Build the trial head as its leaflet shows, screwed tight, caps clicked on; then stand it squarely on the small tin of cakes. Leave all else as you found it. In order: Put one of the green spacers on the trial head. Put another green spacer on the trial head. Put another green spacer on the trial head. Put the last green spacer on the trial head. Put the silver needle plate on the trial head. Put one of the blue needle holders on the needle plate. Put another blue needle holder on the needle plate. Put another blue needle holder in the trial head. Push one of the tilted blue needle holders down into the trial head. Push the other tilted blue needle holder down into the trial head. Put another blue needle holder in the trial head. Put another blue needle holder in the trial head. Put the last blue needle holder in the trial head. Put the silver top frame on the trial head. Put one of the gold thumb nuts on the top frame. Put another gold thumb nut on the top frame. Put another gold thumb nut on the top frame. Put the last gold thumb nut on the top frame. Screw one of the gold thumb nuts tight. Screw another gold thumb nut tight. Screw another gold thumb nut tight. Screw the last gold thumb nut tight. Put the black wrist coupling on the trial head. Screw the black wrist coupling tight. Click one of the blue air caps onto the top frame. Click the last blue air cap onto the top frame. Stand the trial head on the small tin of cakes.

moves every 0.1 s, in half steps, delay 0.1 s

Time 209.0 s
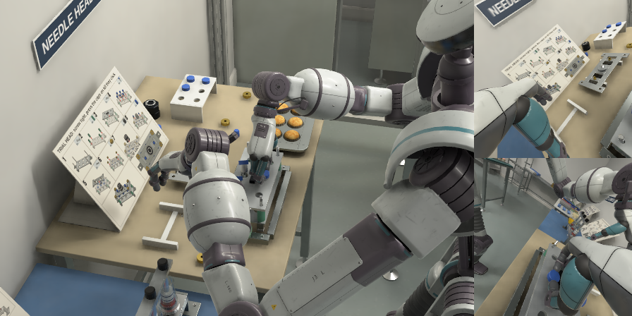C539 R513810606499600496468496405011t524535633i526578635m508555579e619792666 L459794575500600500581500442119t522514652i530370653m506370655e504777452

R500508500
hold
hold
hold
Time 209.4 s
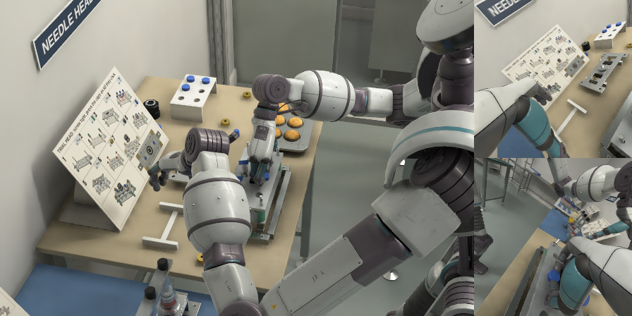C539 R513812606499600496468496405011t524535633i526578635m508555579e619792665 L459794575500600500581500442119t522514652i530370653m506370655e504777452

Rt501502500i501497499
Rt500501500i500499500
Rt500499500i500501500
hold
Rt500499499i500501499
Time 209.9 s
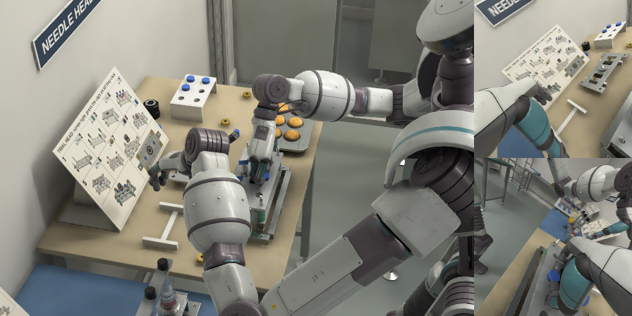C539 R513812606499600496468496405012t524535634i526579636m508555579e619792665 L459794575500600500581500442119t522514652i530370653m506370655e504777452

Rt500498499
Rt500494500i499505499m500500501
Rt500493501i499508500m500499506
Rt500497500i499506500m500500507
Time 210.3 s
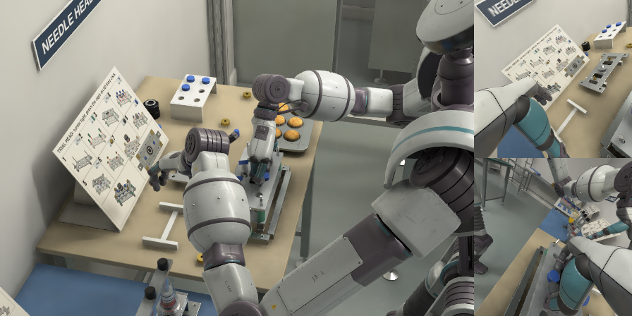C539 R513812606499600496468496405019t524530633i526583635m508555579e619792665 L459794575500600500581500442119t522514652i530370653m506370655e504777452

Rt500501500i500502500m500500507
Rm500500507
Rm500499506
R500498500m500500505
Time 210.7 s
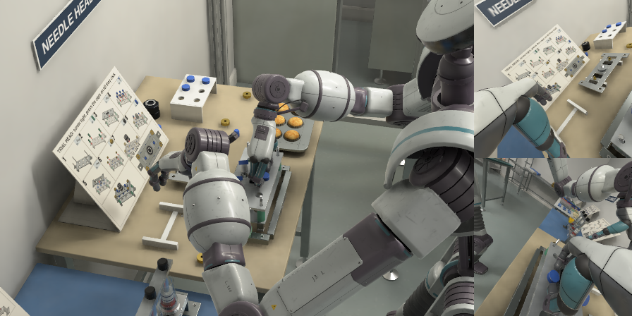C539 R513812606499600496468496405021t524529633i525587635m508555589e619792665 L459794575500600500581500442119t522514652i530370653m506370655e504777452

hold
R500494500
R500488500
R500472500t500498500i499502500
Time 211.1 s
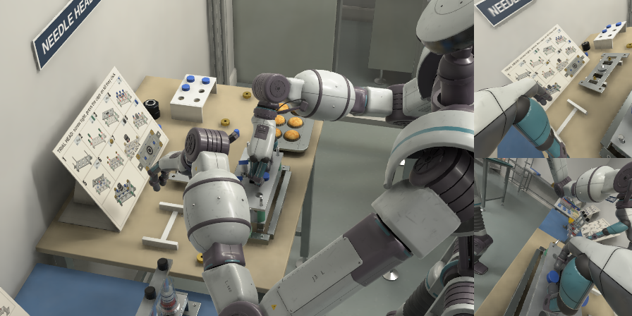C539 R513811606499600496468496405021t524530633i525587635m508555593e619792666 L459794575500600500581500442119t522514652i530370653m506370655e504777452

R500456500
R496442502t500496500i499503500e477490506
R488434504i500502500
R470440507501500498500
